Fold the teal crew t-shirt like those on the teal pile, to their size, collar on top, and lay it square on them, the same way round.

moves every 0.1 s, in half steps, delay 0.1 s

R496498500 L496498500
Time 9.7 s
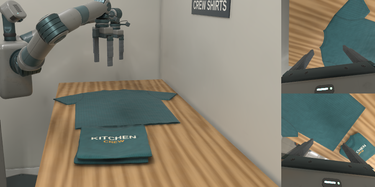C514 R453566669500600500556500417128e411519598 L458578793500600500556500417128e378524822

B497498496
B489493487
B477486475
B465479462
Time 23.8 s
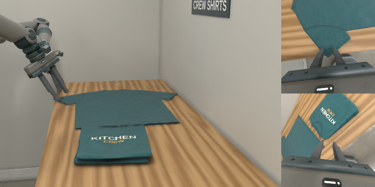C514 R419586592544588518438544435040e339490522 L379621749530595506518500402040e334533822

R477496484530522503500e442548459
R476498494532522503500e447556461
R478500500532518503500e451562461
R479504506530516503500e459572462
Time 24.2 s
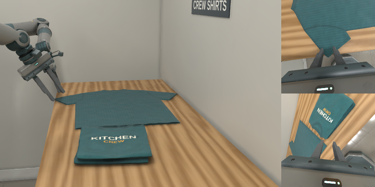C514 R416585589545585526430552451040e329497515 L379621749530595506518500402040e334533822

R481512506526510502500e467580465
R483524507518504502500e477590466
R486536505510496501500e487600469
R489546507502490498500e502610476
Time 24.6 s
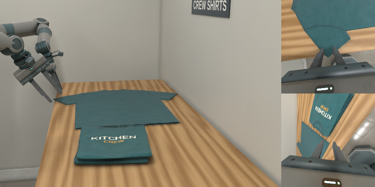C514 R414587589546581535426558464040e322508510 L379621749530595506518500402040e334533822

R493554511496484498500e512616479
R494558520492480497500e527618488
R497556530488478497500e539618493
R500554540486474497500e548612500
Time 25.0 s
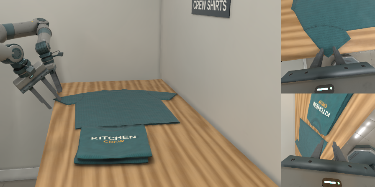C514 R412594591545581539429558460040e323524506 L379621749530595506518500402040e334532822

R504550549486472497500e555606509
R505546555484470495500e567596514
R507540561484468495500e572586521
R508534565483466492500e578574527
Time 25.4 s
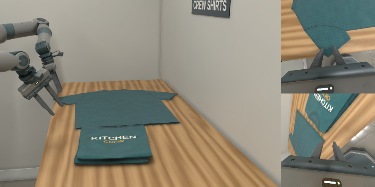C514 R413603597540583539437556447040e330540507 L380621749530595506518500402040e334532822

R510530567481464492500e585564534
R512524567479464490500e587554538
R514518568477464490500e591548542
R514514566477464488500e590534546
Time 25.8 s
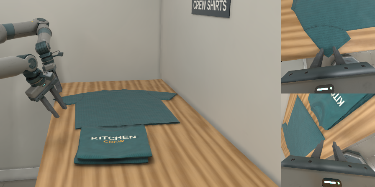C514 R415608607537585538450553431040e342550511 L379621749530595506518500402040e334532822

R514508564475466488500e590522546
R517504560475466488500e588512548
R517498556475466486500e585508554
R517494552473468486500e583502554
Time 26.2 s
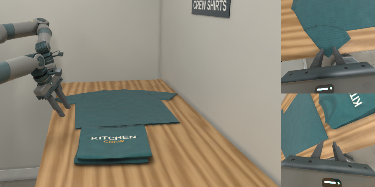C514 R417610617535587534468546417040e355554518 L379621749530595506518500402040e334532822

R518492548473468486500e579494553
R518488544473470486500e575488553
R518486540473472486500e572482553
R519484536473474484500e566476550
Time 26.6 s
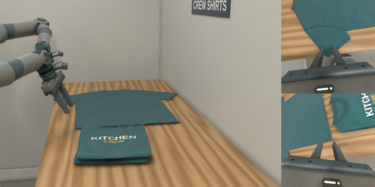C514 R420610624536589528486535407040e367554525 L379621749530595506518500402040e334532822

R517482532475476484500e560474550
R518480528475478484500e554472545
R516480524477480486500e548472543
R516480520477482486500e546470544
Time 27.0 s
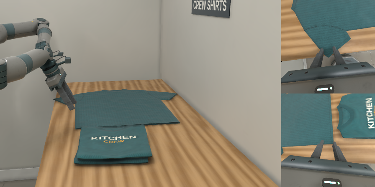C514 R423608629540589522499524403040e376550533 L379621749530595506518500402040e334532822

R515480515479484488500e539470536
R515480513481486488500e535470535
R513480511483488490500e530474529
R511482509485490491500e526474526
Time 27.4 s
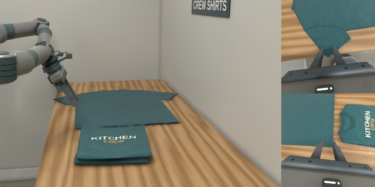C514 R426605632545588515511511401040e382546538 L379621749530595506518500402040e334533822

R507486509487490493500
R505488507489492493500
R506488505492494495500
R504492502494496495500
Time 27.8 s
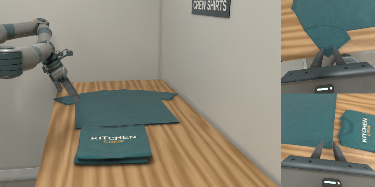C514 R428603634548587511517503401040e386542542 L379621749530595506518500402040e334533822

hold
hold
R498498500
hold
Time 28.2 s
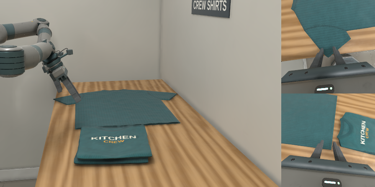C514 R429602634549587509518500402040e387542543 L379621749530595506518500402040e334533822

hold
R498514500 L498504500
R500534500 L500512500
R502558500 L502520500
R504572500 L504526500
R504582500e501542508 L504530500
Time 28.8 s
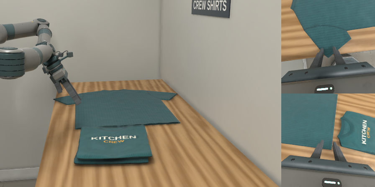C514 R429606634549587509518500402040e387544543 L380622749530595506518500402040e334534822

R502588500e499546506 L502532500
R502590500e499544506 L504532502
R502588500 L504532502
R502578500 L504530502
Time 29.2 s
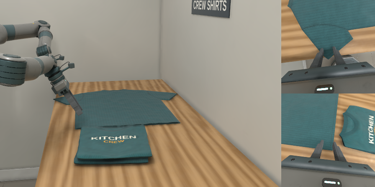C514 R430619634549587509518500402040e387551544 L380627749530595506518500402040e335537822

R502566500 L502524500
R500544500 L500516500
R500524500500500500500
hold
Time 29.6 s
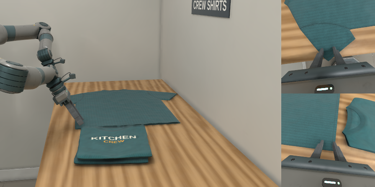C514 R430630634549587509518500402040e387556545 L381632749530595506518500402040e336539822

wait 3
L500500500
R500500500
R500502500 L500502500
R502504500 L500504500
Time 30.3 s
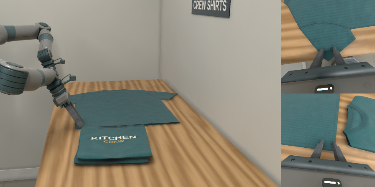C514 R430632634549587509518500402040e387557545 L381632750530595506518500402040e336540822

R502504500 L500506500
R502504500 L500506500
R502506500 L500506500
hold
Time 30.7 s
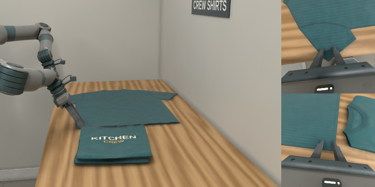C514 R431632634549587509518500402040e387558545 L381633750530595506518500402040e336540822

L500504500
R500506500
R500506500500500500492 L500502500500500500492
L500504500
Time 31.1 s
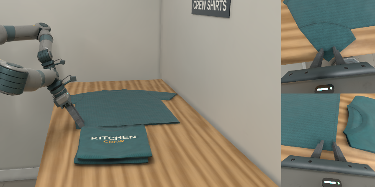C514 R431632634549587509518500402040e387558546 L382633750530595506518500402039e336540821

L500504500500500500503
R498504498500500502503
R498504498500500502497 L498504500500500500493
hold
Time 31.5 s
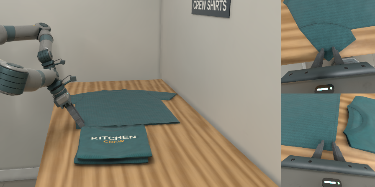C514 R431632635549586509519500402035e387558546 L382633750530595506518500402034e336540821

R500506498
hold
R498506498500500500493 L498502500500500500495
R498504498
L498504500
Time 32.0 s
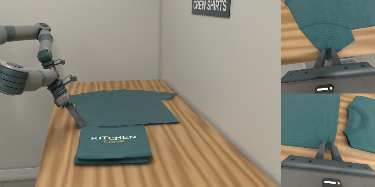C514 R431632634549587509519500402023e387558546 L382633750531595506518500402023e336540821

R498506498
R498506498500500502496 L498504500500500500495
hold
hold
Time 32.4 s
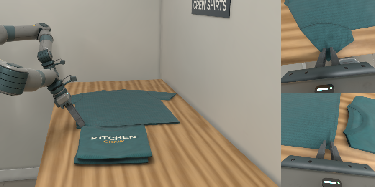C514 R431632634549586509519500402019e387558546 L382633750531595506518500402019e336540821

hold
R498506498500500500494 L498504500500500500495
hold
hold
hold
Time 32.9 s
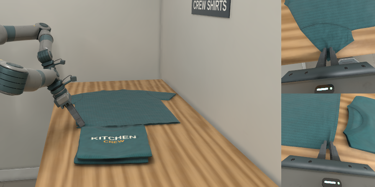C514 R431632634549586510519500402014e387558545 L382633749531595506518500402014e336540821

R498506498500502502495 L498504500500500502495
hold
hold
hold
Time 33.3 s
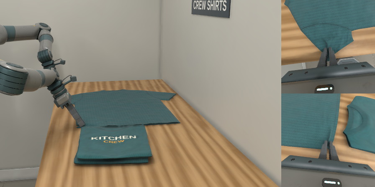C514 R431632634549586510518500402008e387558546 L382633749531595506518500402008e336540821

R498506500500500500497 L498504502500500500497
hold
R498506500500500500503 L498504502500500500504
R500498500 L500498500
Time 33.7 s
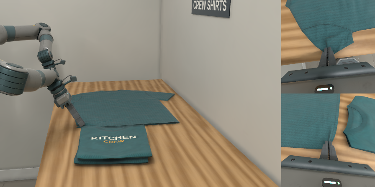C514 R431632634549586509518500402004e387558546 L382633749531595505518500402004e336540822

hold
hold
L498500500
hold
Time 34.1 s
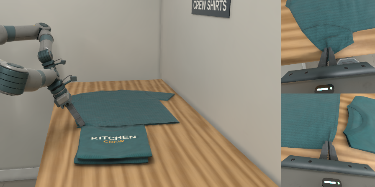C514 R431632635549587509518500402005e387558546 L382633750530595505518500402006e336540822

L496500500500500500497
R498500500500500500495
hold
L498500500
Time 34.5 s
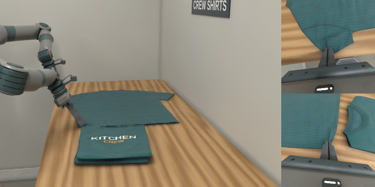C514 R431632635549587509518500402003e387558546 L382633750530595505518500402003e336540822

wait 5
R500492500500500504500 L500486498500500502500
R502482502497500510500 L500472496500500504500
R503470506497500516500 L505456494499500506500
R507464509496500520500 L507446495499500508500
R511460509496500522500 L511438495499500510500
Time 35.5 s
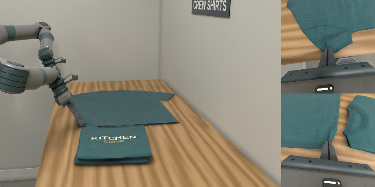C514 R432630635546588509518500402003e388556546 L382630749529596505518500402003e336538821

R515458509494500524500 L514434495497500512500
R517458510493498528500 L516432497497500514500
R521458510493500530500 L520430498497500516500e509446489
R527460511493500530500 L526430500499500516500e511444489
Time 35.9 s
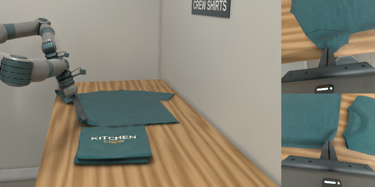C514 R434625636535594506518500402003e391550550 L384621748523597504518500402003e337531821

R531462511495500530500 L530430501499500516500
R535464509495500528500 L534432501499500514500
R537466509495500528500 L538436501497498514500
R539468510496500526500 L540440504497500514500
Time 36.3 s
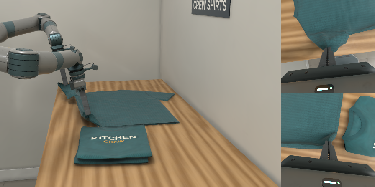C514 R439619638519598503518500402003e396545556 L389610749515599503518500402003e338523819

R539474510496500524500 L540446506497500512500
R537478509496500520500 L538454505497500510500
R533482507496500518500 L534462505499500508500
L524472504499500506500
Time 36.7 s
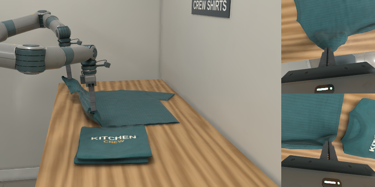C514 R445615639506600501518500402003e400543564 L395602749508600501518500402003e341519816

R512492503
hold
hold
hold
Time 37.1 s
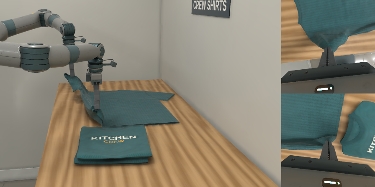C514 R448614640501600500518500402003e402542568 L398599750505600501518500402003e342518815

hold
hold
hold
hold
L496500500
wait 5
R496498498
R494498497 B502500500
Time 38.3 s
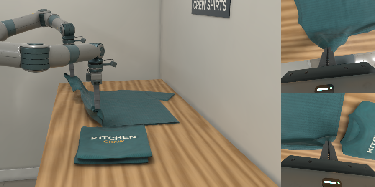C514 R448614640501600500518500402003e402542568 L398599750505600501518500402003e342518815

R490498497 B503500500
R488498497 B505500500
R486500497 B505500500
R482498496 B507500500
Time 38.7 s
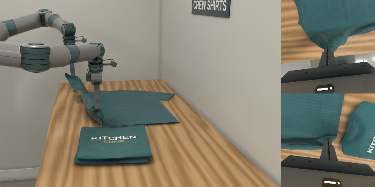C514 R448614640501600500518500402003e403542567 L399599750505600501518500402003e343518815

R478498496500500502500 B508500500
R476498496 B509500500
R474498496 B509500500
R470498495 B510500500
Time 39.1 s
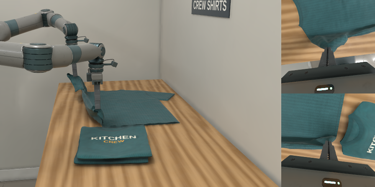C514 R449614640500600500518500402003e405542567 L403599751505600501518500402003e346518816

R467498493 B512500500
R465498493 B513500500
R465500493 B514500500
R463498493 B514500500
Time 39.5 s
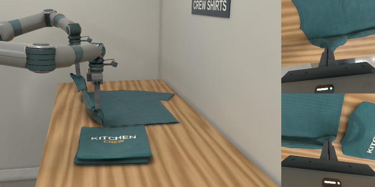C514 R449614640500600500518500402003e408542565 L407599752505600501518500402003e351518817

R459498492e491496483 B515500501
R457498492e491492483 B516500501
R455498490e490496481 B517500500
R455498492 B517501500
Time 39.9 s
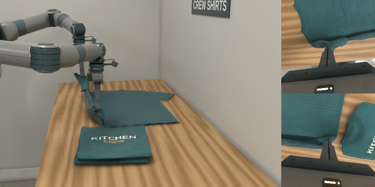C514 R449614640500600500518500402003e413542563 L413599753505600501519500402003e356518818

R453500490 B517501500
R451498491 B517500500
R451498491 B518500500
R451498489 B518500500
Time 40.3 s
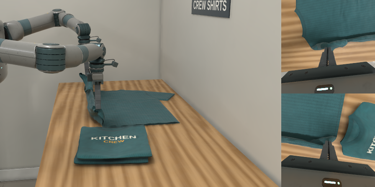C514 R449614640500600500518500402003e418542561 L420599755505600501518500402003e363517819

R451498489 B518500500
R451498491 B518500500
R449498489 B519500501
R449498491 B518500500
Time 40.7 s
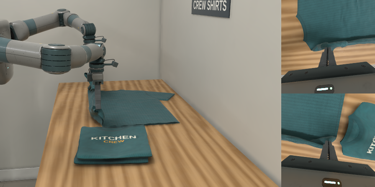C514 R449614640500600500518500402003e423542559 L428599756505600501519500402003e371517821

R451498491 B518500500
R451498489 B517500500
R451498489 B518500501
R453498492 B517500500
